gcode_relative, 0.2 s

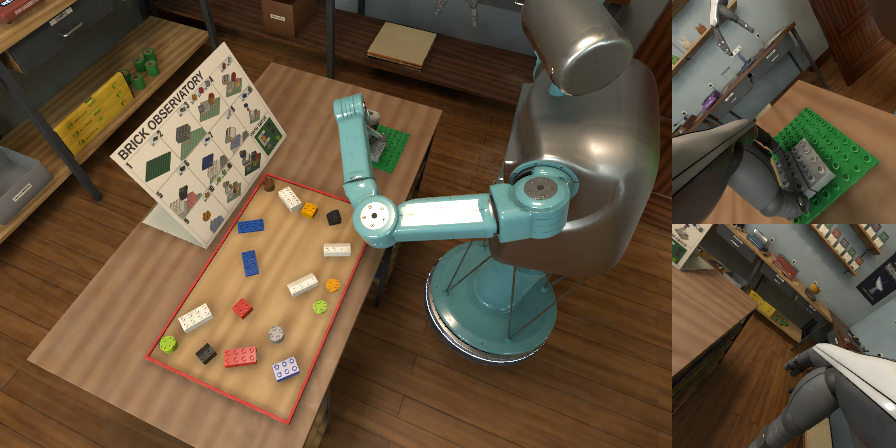R 419 -420 204, 0 0 -100, 98 -20 0, 96, tips 15 -12 123, 21 106 124, 4 106 125. L 533 -2 36, 0 0 -100, 3 100 0, 39, tips 15 -10 124, 15 -83 125, 6 -44 63. Base. Camera 309 808 888, 20 -51 -83, -93 -37 1

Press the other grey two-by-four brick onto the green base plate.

T2 G91 G1 X-0.2 Y-2.0 Z-3.3 A0.0 B0.0 C0.0 S23.1
